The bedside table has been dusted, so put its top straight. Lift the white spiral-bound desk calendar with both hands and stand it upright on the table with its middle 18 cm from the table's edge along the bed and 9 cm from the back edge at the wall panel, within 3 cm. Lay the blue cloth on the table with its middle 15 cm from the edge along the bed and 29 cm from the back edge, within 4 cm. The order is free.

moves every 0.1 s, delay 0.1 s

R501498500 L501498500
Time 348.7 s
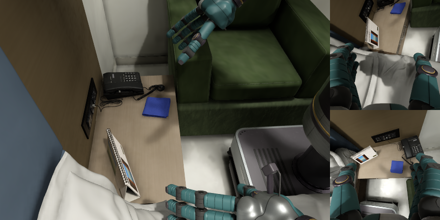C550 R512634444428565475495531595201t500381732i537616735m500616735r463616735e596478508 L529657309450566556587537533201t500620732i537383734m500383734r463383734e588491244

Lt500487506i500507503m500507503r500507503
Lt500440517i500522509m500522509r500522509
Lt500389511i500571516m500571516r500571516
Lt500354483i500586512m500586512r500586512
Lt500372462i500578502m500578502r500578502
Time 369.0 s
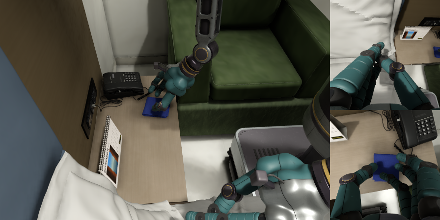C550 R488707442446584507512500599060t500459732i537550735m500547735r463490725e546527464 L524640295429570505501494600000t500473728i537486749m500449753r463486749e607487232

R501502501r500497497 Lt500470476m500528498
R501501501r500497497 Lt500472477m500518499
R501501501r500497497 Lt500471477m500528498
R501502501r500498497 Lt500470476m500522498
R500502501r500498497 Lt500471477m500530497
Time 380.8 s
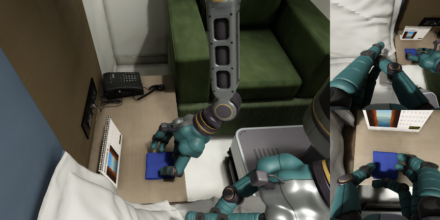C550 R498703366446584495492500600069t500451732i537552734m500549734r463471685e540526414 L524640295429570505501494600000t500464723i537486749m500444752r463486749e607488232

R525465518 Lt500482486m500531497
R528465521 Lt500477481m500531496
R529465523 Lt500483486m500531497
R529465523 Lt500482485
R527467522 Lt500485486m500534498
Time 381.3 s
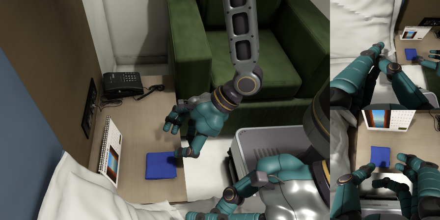C550 R512685376446584495492500600069t500451732i537552734m500549734r463471685e542509423 L524640295429570505501494600000t500462722i537486749m500445751r463486749e607488232

R525470519 Lt500480481
R520477515 Lt500483485m500533499
R513484511 Lt500485487m500532498
R507492506 Lt500482484m500533497
Lt500484486m500531497
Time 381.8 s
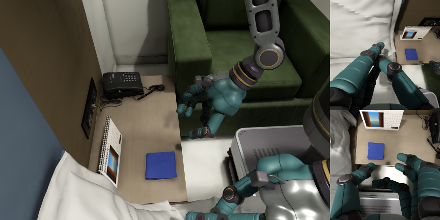C550 R523672384446584495492500600069t500451732i537552734m500549734r463471685e545499429 L524640295429570505501494600000t500464723i537486749m500444752r463486749e607488232

R501498501 Lt500481485m500532496
Lt500484487m500531497
Lt500482485m500531498
Lt500485487m500533498
Lt500482484m500532498
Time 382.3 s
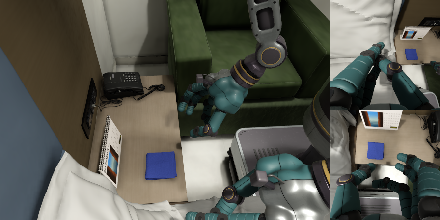C550 R523672384446584496492499600069t500451732i537552734m500549734r463471685e545499429 L524640295429570505501494600000t500462722i537486749m500445752r463486749e607488232

Lt500483485m500532498
Lt500482485m500532497
hold
Lt500485488
Lt500482486
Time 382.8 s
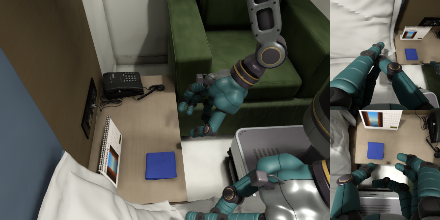C550 R523672384446584496492499600069t500451732i537552734m500549734r463471685e545499429 L524640295429570505501494600000t500463722i537486749m500445752r463486749e607488232

Lt500485487
Lt500482485m500531498
Lt500485486
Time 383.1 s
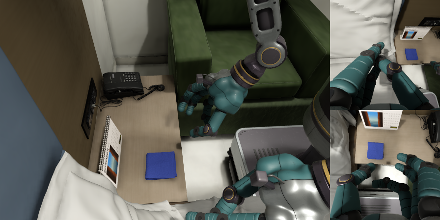C550 R523672384446584496492499600069t500451732i537552734m500549734r463471685e545499429 L524640295429570505501494600000t500463722i537486749m500445752r463486749e607488232

hold
Lt500485487
hold
Lm500531497
hold
Lt500481485
Lt500484487
Lt500483485m500531498
Lt500485486
Lt500484485m500531499
Lt500477480m500531498
Lt500482485
Lt500477481m500529497
Lt500483487m500531497
Lt500480485m500532496
Lt500478482
Lt500484486
Lt500483485m500534497
Lt500485486m500535497
Lt500486487m500532498
Lm500535498
done
